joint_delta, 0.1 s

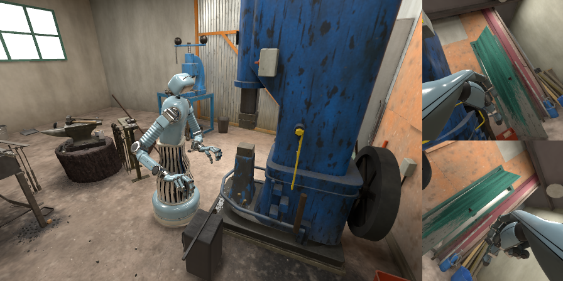R joints -34 24 42 105 7 5 28, 284 -649 789, 45 -50 -74, 69 -33 64, 48, tips 16 57 128, 26 121 127, 6 121 128, -9 63 72, -21 61 63. L joints 34 7 -74 104 -55 -49 85, 400 -278 788, 40 -54 -74, -66 39 -64, 47, tips 16 -57 127, 25 -121 127, 6 -121 127, -11 -122 122, -27 -125 106. Torso joints 275. Camera 502 -1490 1481, -9 91 -40, 99 10 0

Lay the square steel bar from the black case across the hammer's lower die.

R500495507506514507496501t500500500i500499501m500500500r500500500l500500500 L505499501513504492485501t500500500i500500500m500500500r500500500l500500500 T476
